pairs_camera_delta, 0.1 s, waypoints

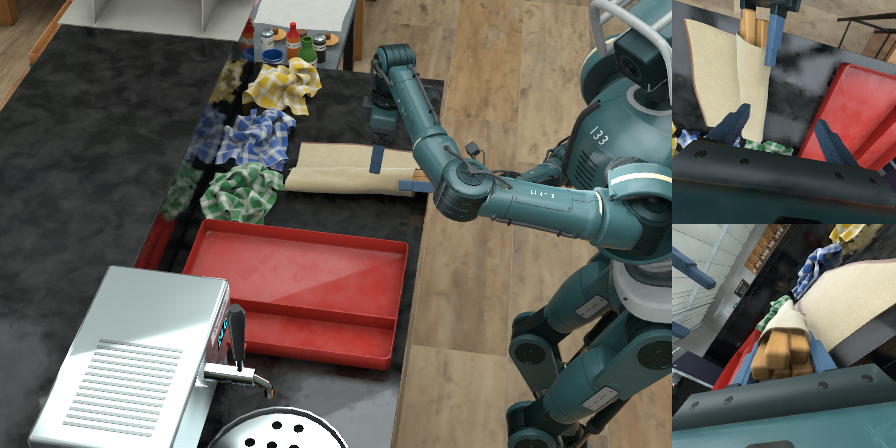R 144 -82 2069, -99 -8 12, 13 -10 99, 53. L 83 -141 1940, -11 73 67, -16 66 -74, 90. Base. Camera 1359, 1 -74 -67

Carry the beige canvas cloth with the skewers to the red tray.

R: position x=+2 y=-8 z=+2 rotation rx=-13.3 ry=-0.5 rz=+1.5 grip=-8 | L: position x=-1 y=+0 z=+0 rotation rx=+0.0 ry=-0.4 rz=+0.3 | base forward=+0 left=+0 turn_left=+0.0
